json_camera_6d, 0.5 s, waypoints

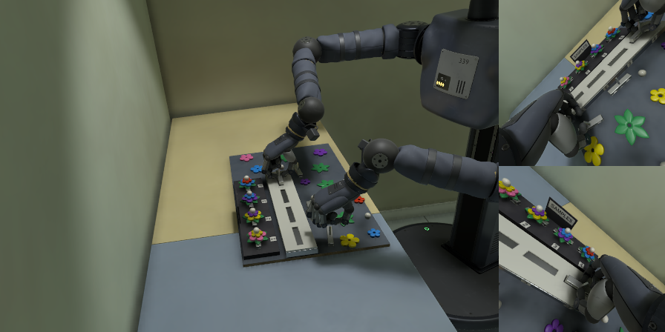R 87 35 1222, 10 87 49, -99 13 -4, 2, tips 17 34 106, 18 57 109, 6 45 63, -10 42 56, -22 42 51. L 190 143 983, 9 87 49, 99 -3 -14, 7, tips 18 -31 106, 18 -63 108, 6 -43 74, -10 -40 66, -21 -39 60. Camera 667, -9 -87 -49
{"right": {"position": [0.087, 0.035, 1.222], "rotation": [0.098, 0.479, -0.872, -0.991, 0.131, -0.040], "gripper": 0.002, "thumb": [0.017, 0.034, 0.106], "index": [0.018, 0.057, 0.109], "middle": [0.006, 0.045, 0.063], "ring": [-0.010, 0.042, 0.056], "little": [-0.022, 0.042, 0.051]}, "left": {"position": [0.190, 0.143, 0.983], "rotation": [0.105, -0.497, 0.861, 0.990, -0.027, -0.136], "gripper": 0.007, "thumb": [0.018, -0.031, 0.106], "index": [0.018, -0.063, 0.108], "middle": [0.006, -0.043, 0.074], "ring": [-0.010, -0.040, 0.066], "little": [-0.021, -0.039, 0.060]}}

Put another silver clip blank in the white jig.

{"right": {"position": [0.088, 0.041, 1.225], "rotation": [0.091, 0.479, -0.873, -0.991, 0.129, -0.033], "gripper": 0.000, "thumb": [0.018, 0.040, 0.103], "index": [0.020, 0.050, 0.104], "middle": [0.006, 0.045, 0.063], "ring": [-0.010, 0.042, 0.056], "little": [-0.022, 0.042, 0.051]}, "left": {"position": [0.193, 0.167, 0.994], "rotation": [0.105, -0.497, 0.861, 0.990, -0.027, -0.136], "gripper": 0.007, "thumb": [0.018, -0.031, 0.106], "index": [0.018, -0.063, 0.108], "middle": [0.006, -0.043, 0.075], "ring": [-0.010, -0.040, 0.066], "little": [-0.021, -0.039, 0.059]}}
